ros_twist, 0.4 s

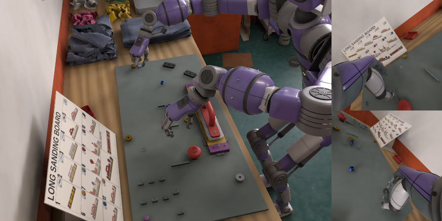R 636 -357 44, 4 4 -100, 71 70 6, 7, tips 18 31 107, 18 60 108, 6 44 64, -10 42 57. L 570 172 162, 1 0 -100, -100 0 -1, 45, tips 15 -17 125, 21 -77 125, 4 -77 125, -13 -77 122. Base. Camera 697 855 915, -9 -71 -70, -98 19 -7

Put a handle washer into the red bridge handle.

right_twist: {linear: {x: 0.000, y: 0.000, z: 0.000}, angular: {x: 0.00, y: 0.00, z: 0.00}}
right_gripper: {position: 0.000}
right_thumb: {thumb_x: 0.000, thumb_y: 0.000, thumb_z: 0.000}
right_index: {index_x: 0.000, index_y: 0.000, index_z: 0.000}
right_middle: {middle_x: 0.000, middle_y: 0.000, middle_z: 0.000}
right_ring: {ring_x: 0.000, ring_y: 0.000, ring_z: 0.000}
left_twist: {linear: {x: 0.000, y: 0.000, z: 0.000}, angular: {x: 0.00, y: 0.00, z: 0.00}}
left_gripper: {position: 0.046}
left_thumb: {thumb_x: 0.000, thumb_y: 0.000, thumb_z: 0.000}
left_index: {index_x: 0.000, index_y: 0.000, index_z: 0.000}
left_middle: {middle_x: 0.000, middle_y: 0.000, middle_z: 0.000}
left_ring: {ring_x: 0.000, ring_y: 0.000, ring_z: 0.000}
cmd_vel: {linear: {x: 0.003, y: -0.001}, angular: {z: -0.001}}
